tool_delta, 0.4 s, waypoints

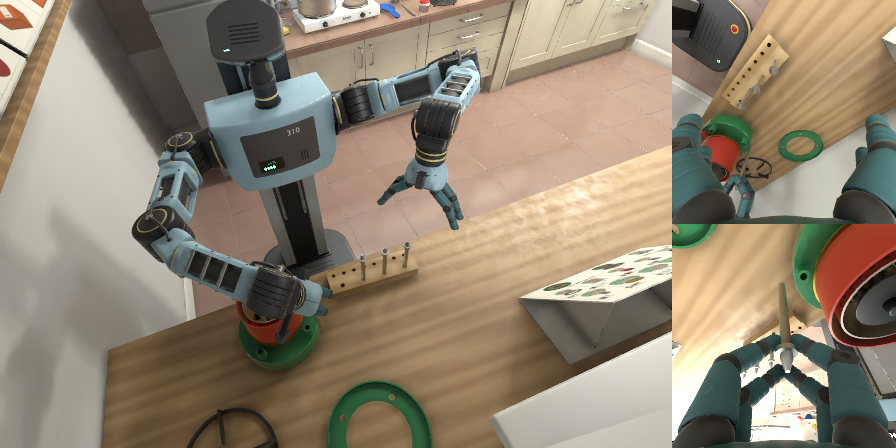R -107 690 350, 18 90 41, -92 1 40, 6, tips 18 -9 130, 19 13 131, -19 5 130, -19 -5 130. L 134 610 513, -9 98 -17, 87 -1 -49, 112, tips 19 85 120, 19 -85 120, -19 -85 120, -19 85 120. Base. Camera 1650, -7 78 62, 100 9 0

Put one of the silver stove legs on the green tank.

R581553459497501495494t500516492i500474486m500479487r500521487 L500500500i500500500m500500500r500500500 B500500500
